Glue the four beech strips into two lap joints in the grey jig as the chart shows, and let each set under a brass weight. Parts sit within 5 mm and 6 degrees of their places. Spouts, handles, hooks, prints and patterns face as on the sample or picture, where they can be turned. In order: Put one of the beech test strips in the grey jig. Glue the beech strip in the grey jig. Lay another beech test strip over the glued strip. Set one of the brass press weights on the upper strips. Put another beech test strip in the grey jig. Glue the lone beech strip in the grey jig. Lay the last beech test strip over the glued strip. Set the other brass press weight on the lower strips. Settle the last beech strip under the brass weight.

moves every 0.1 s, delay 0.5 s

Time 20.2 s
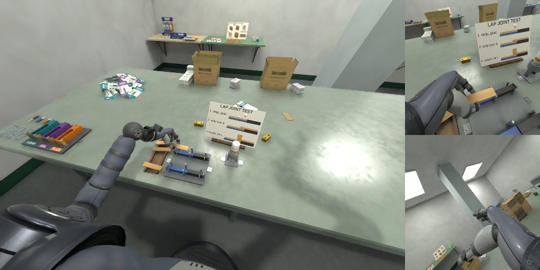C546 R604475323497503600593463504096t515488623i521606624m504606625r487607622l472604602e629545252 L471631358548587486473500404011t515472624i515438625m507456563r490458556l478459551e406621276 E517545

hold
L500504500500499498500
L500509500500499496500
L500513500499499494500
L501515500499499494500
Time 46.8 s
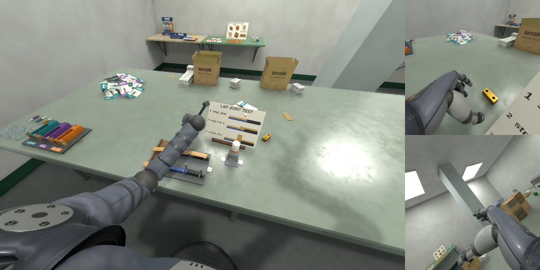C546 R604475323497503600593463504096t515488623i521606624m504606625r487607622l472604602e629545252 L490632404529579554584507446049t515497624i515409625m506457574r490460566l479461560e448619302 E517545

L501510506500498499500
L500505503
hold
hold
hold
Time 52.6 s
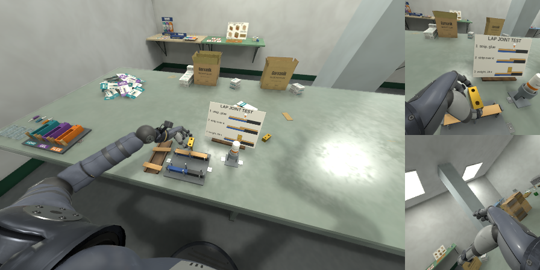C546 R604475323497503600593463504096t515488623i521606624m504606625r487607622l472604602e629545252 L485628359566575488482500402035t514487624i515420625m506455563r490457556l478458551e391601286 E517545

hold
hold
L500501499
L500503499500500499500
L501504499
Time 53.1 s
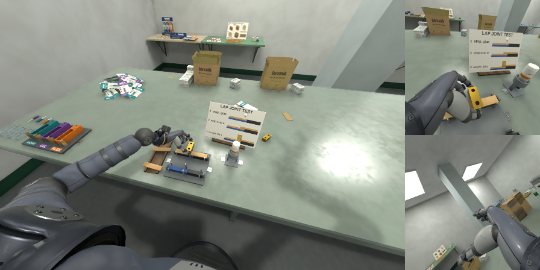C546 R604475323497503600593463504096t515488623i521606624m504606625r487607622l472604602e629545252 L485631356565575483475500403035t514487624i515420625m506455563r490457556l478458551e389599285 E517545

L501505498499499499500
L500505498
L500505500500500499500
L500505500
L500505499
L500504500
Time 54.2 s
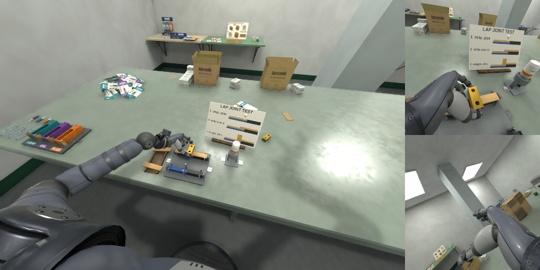C546 R604475323497503600593463504096t515488623i521606624m504606625r487607622l472604602e629545252 L485636356566573483476499403035t514487624i515420625m506455563r490457556l478458551e390601284 E517545

L499501499
hold
hold
Lt502479497i502520497
L500500500t501493500i501507500
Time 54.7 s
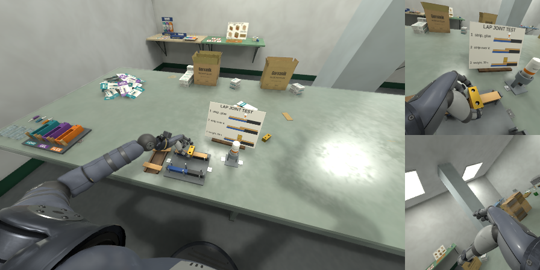C546 R604475323497503600593463504096t515488623i521606624m504606625r487607622l472604602e629545252 L485638356566573483476500403035t515487624i515420625m506455563r490457556l478458551e390602283 E517545

Lt500501500i500499500
L500499500t500502500i500498500
L500492499t500503500i500497500
L499483499t500504500i500496500
L494476498500500501500t500508500i500492500m500501505r500502504l500501504
L487473496501500502500t500506500i500494500m500502507l500501503
L474478494501501504500t500503500i500497500m500502507r500502507l501502506
L463487490501501505500m500500506r500500504l500500503
L456496488502501506500m500500505r500500504l500500503e469447485
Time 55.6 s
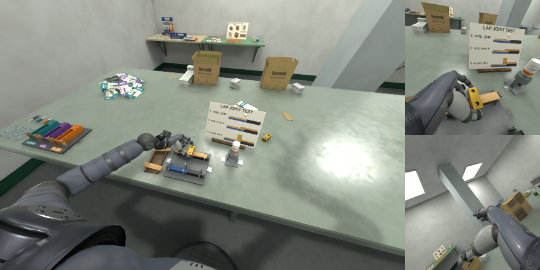C546 R604475323497503600593463504096t515488623i521606624m504606625r487607622l472604602e629545252 L485636355566573483476499403040t515490624i515417626m506455563r490457556l478458551e390602283 E517545

L453503487502502507500r500500502l500500502
L453505487501502507500r500500502
L457507486501502506500r500500502
Re500499500 L458508488502502506500l501500501e500428503
L456508490502500507500r500501501e501457494
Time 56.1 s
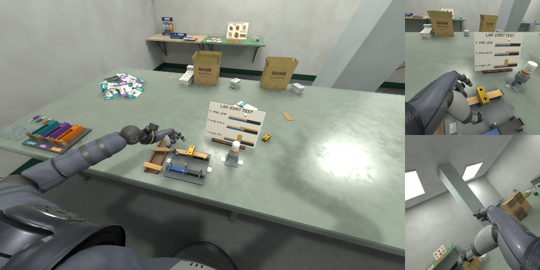C546 R604475323497503600593463504096t515488623i521606624m504606625r487607622l472604602e629545252 L472626352561578484475500403048t515496624i515411626m506457572r490459563l478460556e380588281 E517545

L458510490502500506500
L463516488501501506500l500501501
L474518490501501504500
L487517494500501502500
L497512498
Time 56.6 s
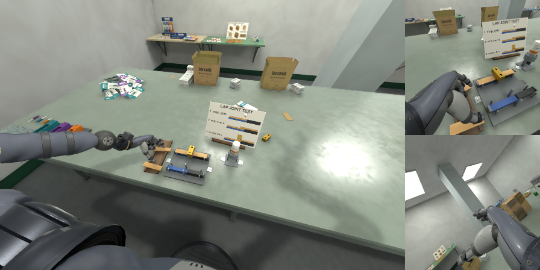C546 R604475323497503600593463504096t515488623i521606624m504606625r487607622l472604602e629545252 L446630345550585485472500404048t515496624i515411626m506457574r490459566l479460559e371549278 E517545

L500507499
L500503499500500501500
hold
L500500499
hold
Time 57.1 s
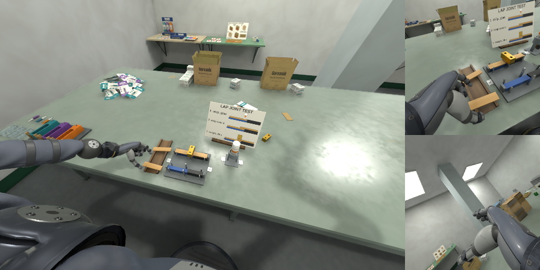C546 R604475323497503600593463504096t515488623i521606624m504606625r487607622l472604602e629545252 L432638341544589487472500404048t515496624i515411626m506457574r490460566l479461560e370545272 E517545

hold
Lt500495500i500505500
Lt500489500i500511500
Lt500489500i500511500
Lt500490500i500511500
Lt500492500i500505500
Lt500498500i500505500
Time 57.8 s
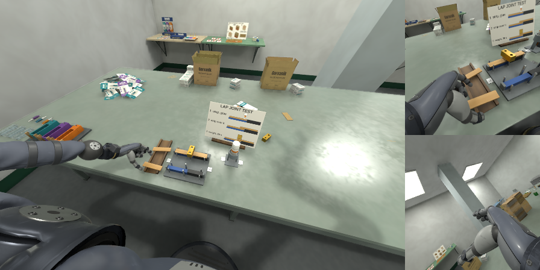C546 R604475323497503600593463504096t515488623i521606624m504606625r487607622l472604602e629545252 L432639341543589487472499404048t515496624i515411626m506457574r490460566l479461560e370546273 E517545

Lt500498500
Li500504499
L501502500t500499500i500501500
L503507500t500498500
L504512499i500499500
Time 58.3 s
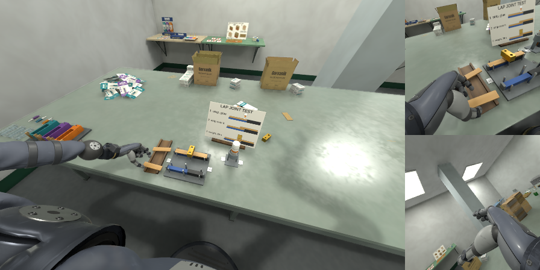C546 R604475323497503600593463504096t515488623i521606624m504606625r487607622l472604602e629545252 L432639341543589487472499404027t515483625i515425626m506457574r490460566l479461560e370546273 E517545

L503515499
L503515499
L503512499
L503510499
L501506499
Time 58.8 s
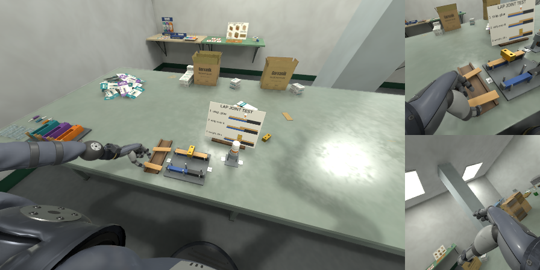C546 R604475323497503600593463504096t515488623i521606624m504606625r487607622l472604602e629545252 L433640341543589487472499404024t515481625i515428626m506457574r490460566l479461560e370547274 E517545

L501503500
L500501500
hold
hold
hold
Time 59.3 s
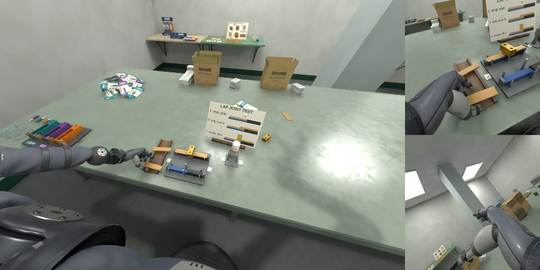C546 R604475323497503600593463504096t515488623i521606624m504606625r487607622l472604602e629545252 L435648340543589486472499404023t515480625i515428625m506457574r490460566l479461560e371553276 E517545

Lt500495500i500504500
hold
Lt500495500i500504500
Lt500495500i500504500
Lt500495500i500504500
Lt500495500i500504500
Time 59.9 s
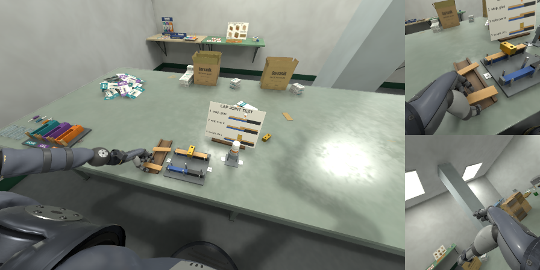C546 R604475323497503600593463504096t515488623i521606624m504606625r487607622l472604602e629545252 L435648340543589487472499404023t515479625i515428625m506457574r490460566l479461560e371554276 E517545

Lt500495500i500504500
Lt500496499i500504499
Lt501491497i501509497m500500498r500500498l500499498
Lt501486495i502514495m500500497r500500497l501500497
L500498500i502513496m500500497l501499497
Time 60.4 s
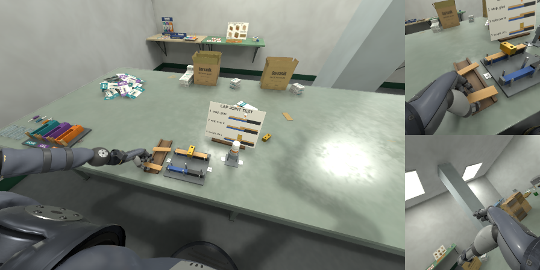C546 R604475323497503600593463504096t515488623i521606624m504606625r487607622l472604602e629545252 L435648340543589487472499404012t515472625i516433625m506457574r490460566l479461560e371554276 E517545

L500489500t501486496i502513497m500500497r500500497l501499497
L501480500m500500497r500500497
L505472499m500500497l500500498
L509470497i501514496m500500497r500500497l500500498
L514476497
L518483497501499499500m500500497r500499497l500499498
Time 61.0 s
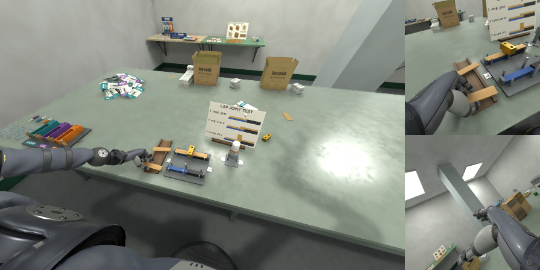C546 R604475323497503600593463504096t515488623i521606624m504606625r487607622l472604602e629545252 L435648340543589487472499404009t515470624i516435625m507457572r490460563l479461557e371554276 E517545

L520487497
L524490496m500500497l500499498
L528495495m500499498r499499499e530468538
L529498495e530477535
L528499495500499500500e532482533
